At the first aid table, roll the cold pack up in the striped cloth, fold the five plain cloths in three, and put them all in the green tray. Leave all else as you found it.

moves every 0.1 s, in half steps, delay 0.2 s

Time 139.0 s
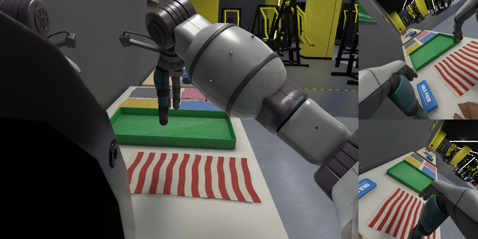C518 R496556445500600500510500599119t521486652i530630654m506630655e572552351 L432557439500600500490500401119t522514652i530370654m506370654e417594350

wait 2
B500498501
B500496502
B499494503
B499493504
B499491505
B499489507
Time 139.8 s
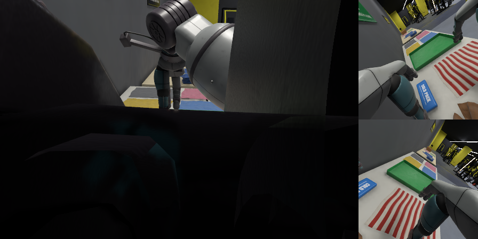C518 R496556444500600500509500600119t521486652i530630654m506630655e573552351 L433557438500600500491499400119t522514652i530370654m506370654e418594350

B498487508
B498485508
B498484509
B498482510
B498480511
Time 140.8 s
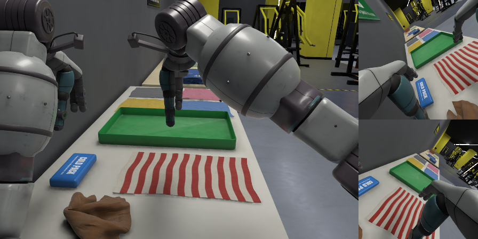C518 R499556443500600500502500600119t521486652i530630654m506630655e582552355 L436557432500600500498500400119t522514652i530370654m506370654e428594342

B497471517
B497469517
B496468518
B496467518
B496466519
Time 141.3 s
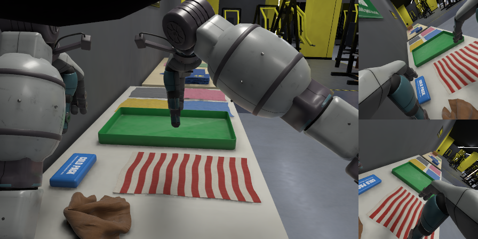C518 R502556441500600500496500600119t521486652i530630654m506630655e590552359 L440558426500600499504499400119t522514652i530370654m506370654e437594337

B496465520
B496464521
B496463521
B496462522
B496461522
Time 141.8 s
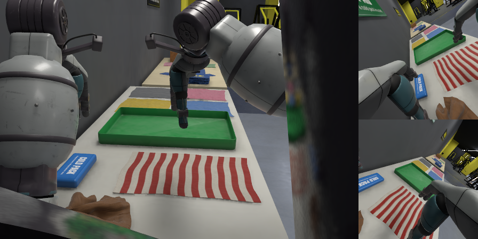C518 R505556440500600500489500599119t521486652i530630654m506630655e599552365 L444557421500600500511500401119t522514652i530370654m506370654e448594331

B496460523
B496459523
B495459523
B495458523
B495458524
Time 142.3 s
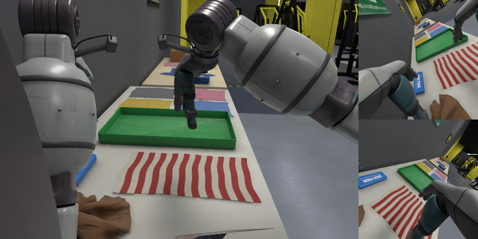C518 R509556439500600500480500598119t521486652i530630654m506630655e608552371 L450558414500600499520499402119t522514652i530370654m506370654e461594326

B496457525
B496457525
B496457524
B495457524
B495457525
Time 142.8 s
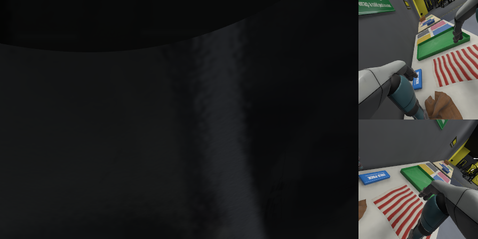C518 R513556438500600500472500596119t521486652i530630654m506630655e618552379 L457558409500600499528500404119t522514652i530370654m506370654e475594321

B495457525
B495457525
B495457524
B496457524
B496457524
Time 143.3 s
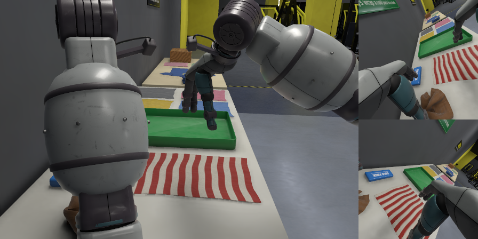C518 R517556437500600500463500593119t521486652i530630654m506630655e627552388 L463557403500600500537500407119t522514652i530370654m506370654e490594317

B496457524
B495458524
B495459523
B496460523
B496460523
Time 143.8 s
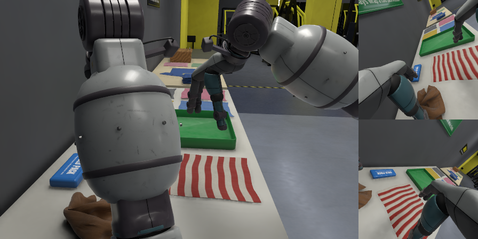C518 R521556437500600500456500590119t521486652i530630654m506630655e635552398 L470557399500600499544500410119t522514652i530370654m506370654e504594315

B496461522
B496462522
B496463521
B496464521
B496465520
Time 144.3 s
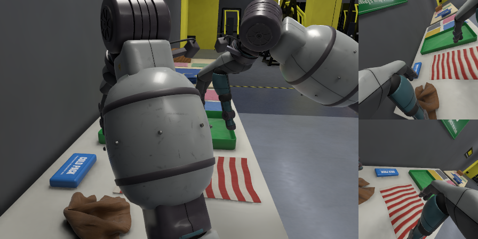C518 R525556437500600500449500586119t521486652i530630654m506630655e641552407 L477557395500600499551500414119t522514652i530370654m506370654e518594315

B496466519
B496467518
B496468518
B497469518
B497471517
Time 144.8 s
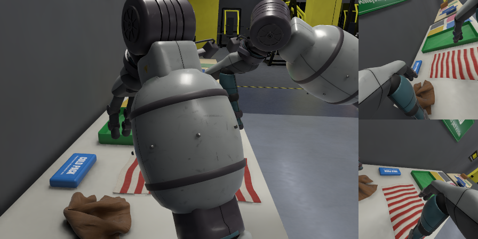C518 R529556438500600500443500582119t521486652i530630654m506630655e647552415 L484557392500600499557500418119t522514652i530370654m506370654e530594315

B497473515
B497474514
B497475514
B497477514
B497479512
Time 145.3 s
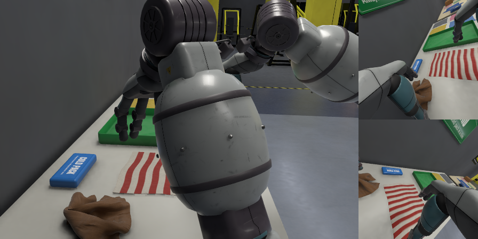C518 R531556438500600500438500579119t521486652i530630654m506630655e650552423 L489557390500600499562500421119t522514652i530370654m506370654e539594316

B498480511
B498482510
B498484510
B498486508
B498487507
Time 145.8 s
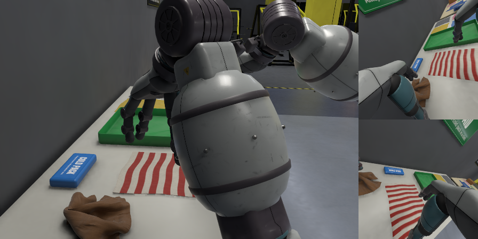C518 R533556438500600500436500577119t521486652i530630654m506630655e653552428 L493557389500600499564499423119t522514652i530370654m506370654e546594316

B499489506
B499491506
B499492504
B499494503
hold
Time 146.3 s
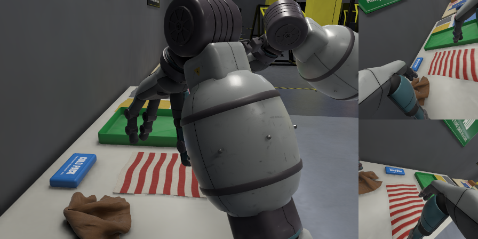C518 R534556439500600500434500575119t521486652i530630654m506630655e654552431 L495558388500600499566499425119t522514652i530370654m506370654e549594317

B500499501
B500499501
B501497502
B502495503
B502493504
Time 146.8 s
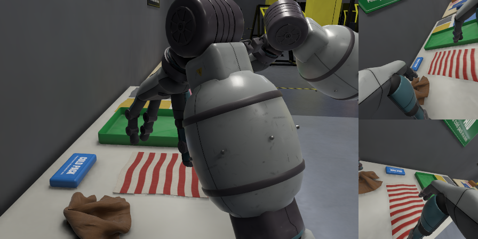C518 R533556438500600500434500575119t521486652i530630654m506630655e654552431 L495557388500600500567500425119t522514652i530370654m506370654e550594317

B503491506
B503489507
B504487508
B505485510
B506482511
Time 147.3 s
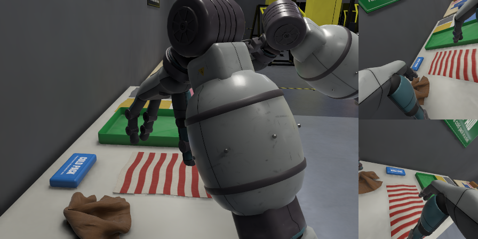C518 R533556440500600500432500573119t521486652i530630654m506630655e653552435 L495557389500600500568500427119t522514652i530370654m506370654e552594319

B507480513
B507479513
B508477515
B508475516
B509473518
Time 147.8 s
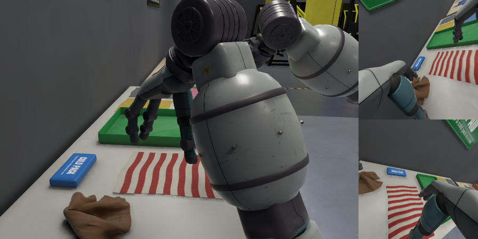C518 R531556444500600500429500570119t521486652i530630654m506630655e651552444 L495557390500600499571500430119t522514652i530370654m506370654e555594323

B509472518
B510470519
B511468520
B512467521
B512466522
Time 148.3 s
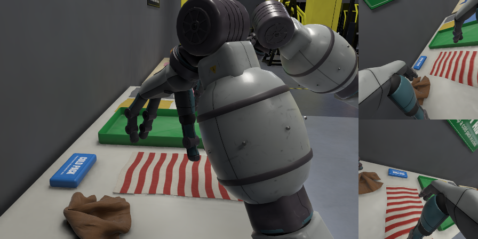C518 R527556448500600500424500565119t521486652i530630654m506630655e647552457 L496557392500600500576500435119t522514652i530370654m506370654e560594330

B512465523
B512463524
B513462524
B513461525
B514460525
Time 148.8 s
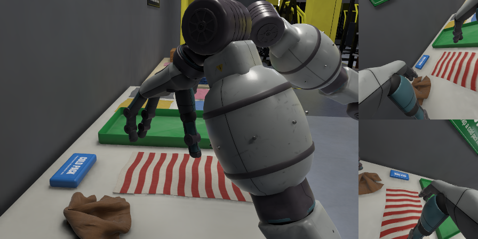C518 R523556453500600500419500559119t521486652i530630654m506630655e642552472 L496557395500600500581500441119t522514652i530370654m506370654e565594338

B514460526
B514459526
B514459527
B515458527
B515458527
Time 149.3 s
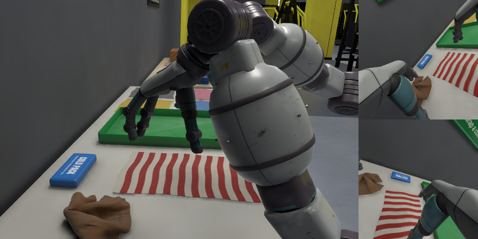C518 R517556459500600500414500551119t521486652i530630654m506630655e634552488 L496557398500600500586500449119t522514652i530370654m506370654e570594348

B515457527
B515457528
B515457528
B515458527
B514458527
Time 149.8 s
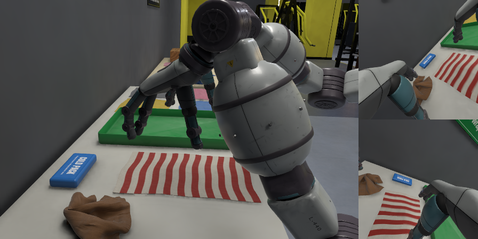C518 R510556464500600500409500541119t521486652i530630654m506630655e624552505 L495557402500600500591500459119t522514652i530370654m506370654e574594359

B514459527
B514459527
B514459526
B514460526
B514461525
